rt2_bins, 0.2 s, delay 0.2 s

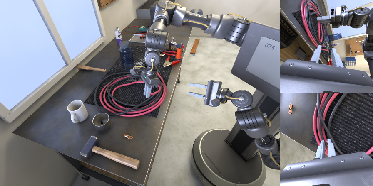R 579 -287 87, 24 9 -97, -4 -99 -11, 10. L 393 -165 136, 47 -86 -19, -35 -38 85, 33. Camera 802 238 646, -24 -68 -69, -91 41 -9

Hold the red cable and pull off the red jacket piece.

0 111 138 138 139 117 149 255 128 127 128 128 128 128 178
